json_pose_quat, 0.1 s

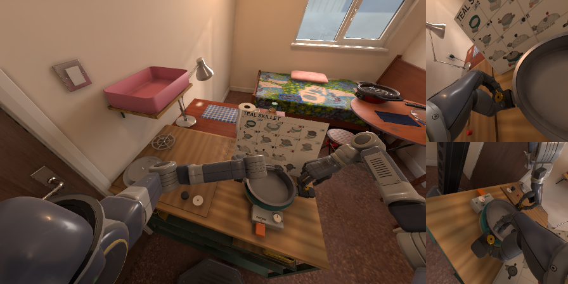R 525 -272 132, 0 0 -100, -40 92 0, 40, tips 15 19 124, 24 74 125, 6 75 125, -10 40 66, -21 39 60. L 516 14 109, 0 11 -99, -97 -25 -2, 17, tips 16 -28 125, 24 -60 125, 6 -59 125, -10 -42 56, -22 -42 50. Base. Camera 113 23 675, 69 21 -69, 30 -96 0
{"right": {"position": [0.525, -0.272, 0.132], "rotation": [0.001, 0.203, -0.979, 0.001], "gripper": 0.040, "thumb": [0.015, 0.019, 0.124], "index": [0.024, 0.074, 0.125], "middle": [0.006, 0.075, 0.125], "ring": [-0.010, 0.040, 0.066], "little": [-0.021, 0.039, 0.060]}, "left": {"position": [0.516, 0.014, 0.109], "rotation": [0.041, -0.789, 0.612, 0.034], "gripper": 0.017, "thumb": [0.016, -0.028, 0.125], "index": [0.024, -0.060, 0.125], "middle": [0.006, -0.059, 0.125], "ring": [-0.010, -0.042, 0.056], "little": [-0.022, -0.042, 0.050]}, "base": [0.000, 0.000, 0.000]}

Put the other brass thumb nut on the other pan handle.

{"left": {"position": [0.516, 0.014, 0.105], "rotation": [0.041, -0.789, 0.612, 0.033], "gripper": 0.002, "thumb": [0.016, -0.046, 0.120], "index": [0.022, -0.054, 0.122], "middle": [0.006, -0.050, 0.121], "ring": [-0.010, -0.043, 0.056], "little": [-0.021, -0.041, 0.051]}}
